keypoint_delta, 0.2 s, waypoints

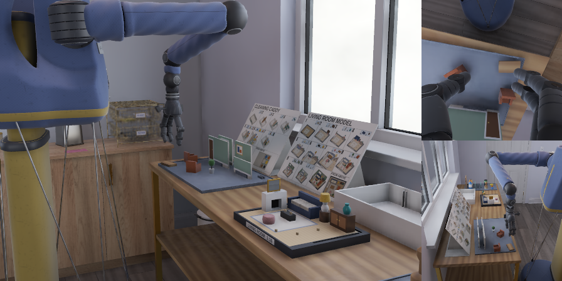R -174 367 2094, -1 100 0, -52 -1 86, 83, tips 0 -53 177, 15 52 178, -15 52 178. Base. Camera 508, 0 18 98, 100 2 0

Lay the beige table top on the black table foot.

R488510525505499499496499503t500500500i500500500m500500500 B500500500
